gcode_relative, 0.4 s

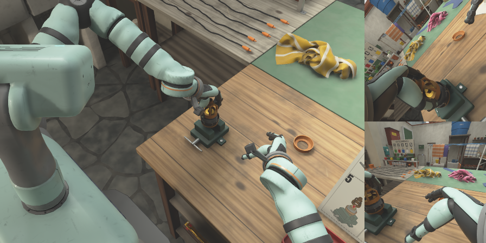R 507 -89 129, 5 70 -71, 100 -6 0, 81, tips 13 -10 103, 18 89 104, 3 90 105. L 523 99 114, 0 0 -100, -100 6 0, 40, tips 13 -13 105, 18 -66 106, 3 -65 105. Base. Camera 62 -325 839, 40 48 -78, 72 -69 -6

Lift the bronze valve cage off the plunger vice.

T2 G91 G1 X0.3 Y-0.1 Z0.4 A0.2 B0.0 C22.1 S22.7
T2 M100 (thumb) 3.5 -26.8 -12.4
T2 M100 (index) -0.5 19.9 -6.8
T2 M100 (middle) 0.9 13.6 -4.1
